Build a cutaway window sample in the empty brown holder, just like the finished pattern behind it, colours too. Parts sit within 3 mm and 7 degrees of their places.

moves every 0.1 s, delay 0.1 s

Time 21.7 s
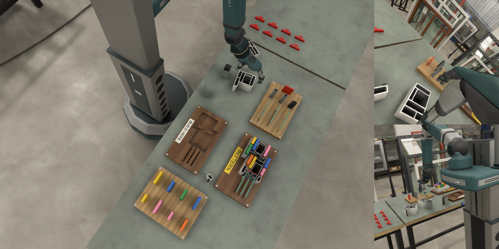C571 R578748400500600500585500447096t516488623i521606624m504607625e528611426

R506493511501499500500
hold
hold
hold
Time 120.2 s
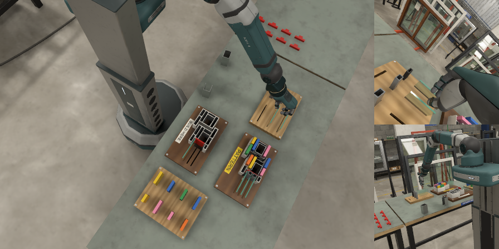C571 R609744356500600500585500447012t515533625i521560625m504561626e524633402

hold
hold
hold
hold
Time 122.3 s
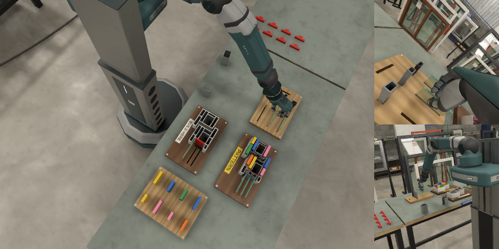C571 R610758358500600500585500447011t515534625i521561625m504560625e528645404

Rt500505500i500495500m500495500
Rt500505500i500495500m500495500
Rt500502500i500495500m500497500
Rt500505498i499498499m500499499
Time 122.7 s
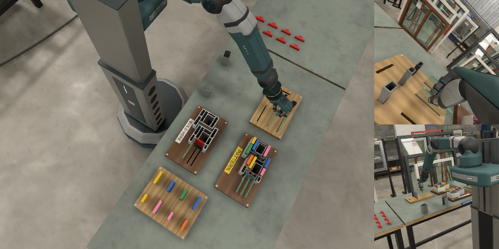C571 R610758358500600500585500447002t515538625i521555626m504555626e528645404

Rt501511496i499496498m500498498
Rt501516494i499493496m500496497
hold
R500498500i500492497
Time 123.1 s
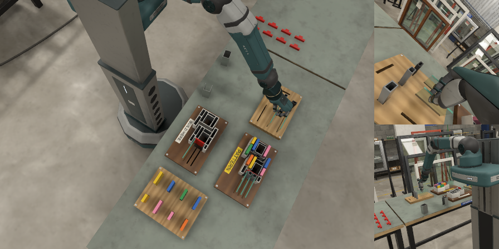C571 R610758358500600500585500447000t515540624i521555625m504555625e528645404

R500492500
R500485500
R500478500
R499472500
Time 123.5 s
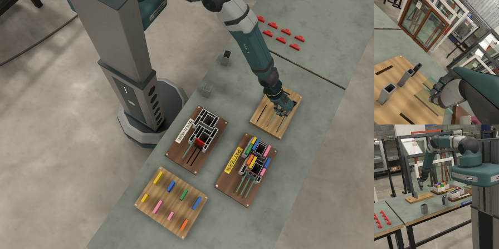C571 R610755358501600500585500447000t515540624i522554625m504555625e528642404

R500464500
R499459501
R491460507500500499500
R482466514499501497500
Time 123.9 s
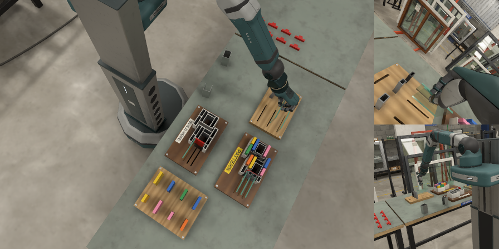C571 R609740358501600500585499447000t515540624i522554625m504555625e525630406

R473481523498501494500
R466495529498501493500
R463501532498501492500
R462502532498501492500
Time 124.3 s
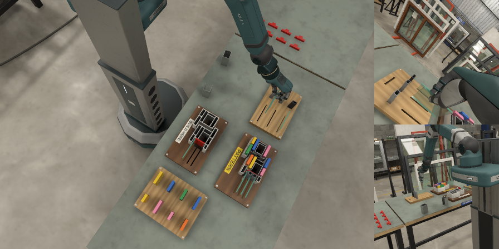C571 R599731368509600497584491446000t515540624i522554625m504555625e520613410

R462502532499501492500
R463502532499501492500
R463502532499501492500
R463503532499500492500
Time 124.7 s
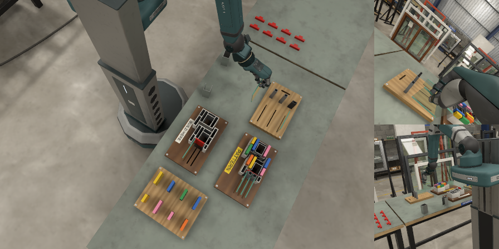C571 R580731383524597494580477445000t515540624i522554625m504555625e516604415

R463503532499500492500
R465503530499500492500
R479502518
R494501506
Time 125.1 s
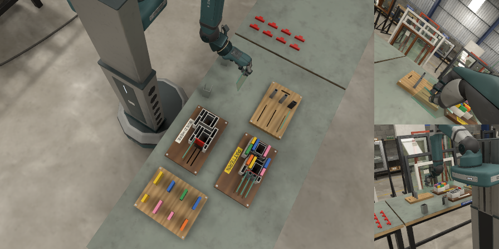C571 R567731395534594492577467446000t515541624i522554625m504555625e517604416

Rt502513496i499491497
hold
R500500500500500500500
hold
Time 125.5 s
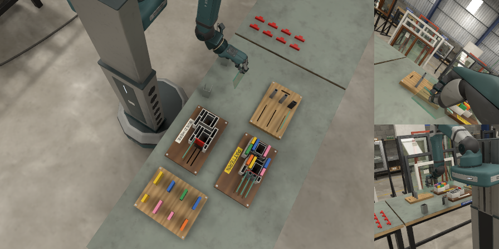C571 R565732397535593492577466446000t516541625i522554626m504555625e518605416

R500500500 B498500500
B491500500
B481500500
B471500500
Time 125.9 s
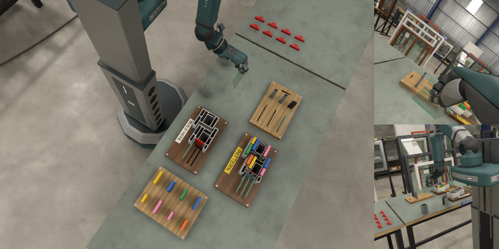C571 R565732396535593492577466446000t516541625i522555626m504555625e517605415

B463500501
B455500501
B447500501
B441500501
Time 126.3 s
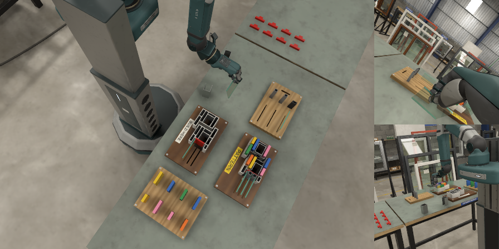C571 R556732382535593492577466446000t516541625i522555626m504555625e508605401

B437500501
B434500501
B433500502
B432500502
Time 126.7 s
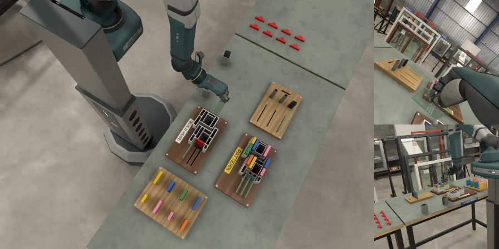C571 R542732359535593492577466446000t516541625i522555626m504555625e494605378

B434500501
Rt501513495i498490496 B437500501
B441500501
B447500501
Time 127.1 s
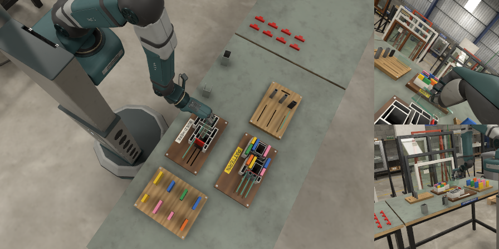C571 R526732335535593492577466446000t516541625i521555626m504555625e479605354

B454500501
B462500501
B471500500
B480500500
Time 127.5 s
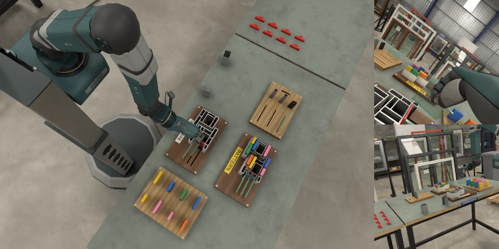C571 R516732317535593492577466447000t515541624i520555626m504555625e468605337

B490500500
hold
hold
hold
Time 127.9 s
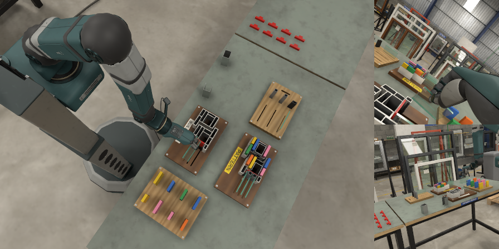C571 R513732313535593492578466447000t515541624i520555626m504555625e465605332

hold
hold
hold
R500500501499500499500
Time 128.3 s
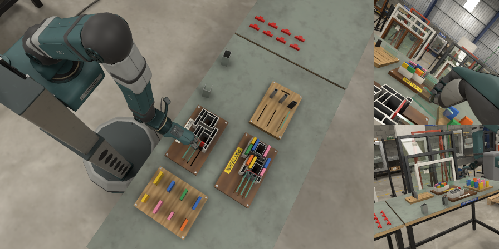C571 R513732313535593492578466447000t515541624i520555626m504555625e465605332

R499503501496499495500
R497507501493498492500
R498516501495499494500
R499525501
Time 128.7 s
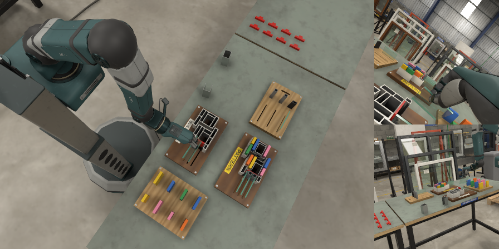C571 R513733313541590488576458450000t515541624i520555626m504555625e468610331

R500529500
R500529500499500500500
R500526500
R501522501500500500500
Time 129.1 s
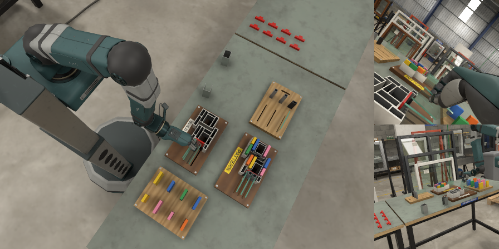C571 R513745313543589486575456451000t515541624i520555626m504555625e474623328

R505513501501500499500
R508506501502500499500
R505503501
R502503501
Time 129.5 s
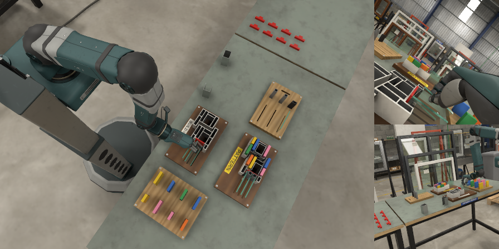C571 R515752314544589487575456450000t515541624i520555626m504555625e476630327

R500503500t500512496
R500503500
R500502501
R500501501501500502500
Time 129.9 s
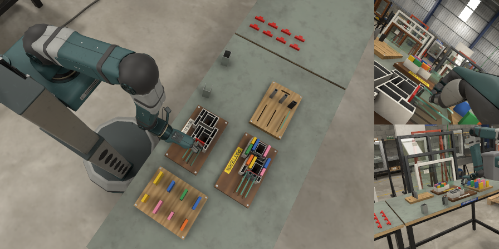C571 R515753314544589488575456450000t515540625i520554626m504555625e477631327

R501500501502500505500
R503500500503499508500
R506500499504499512500
R508500497505499514500
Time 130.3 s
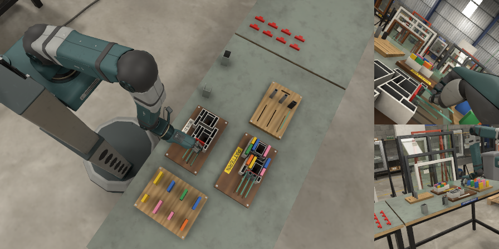C571 R516754314536593491579465449000t514540625i520554625m504555625e475626328

R510500496505499514500
R510500496505499513500
R508500496504499510500
R506500497502499506500
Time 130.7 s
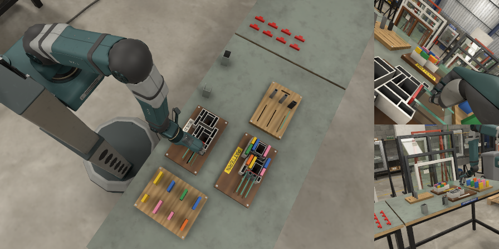C571 R519755313519598499584483449000t514540625i520554625m504555625e474620330

R503501498
R502502498500500501500
R501500498
R500498499
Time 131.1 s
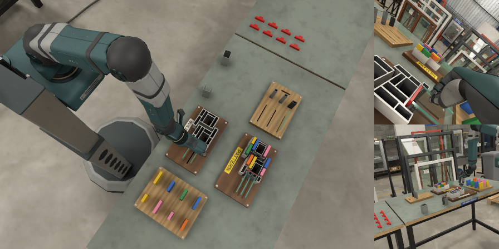C571 R521755312513599501585489449000t514540625i520554625m504555625e473620330

hold
hold
Rt502513495i500490496m500496499
hold
hold
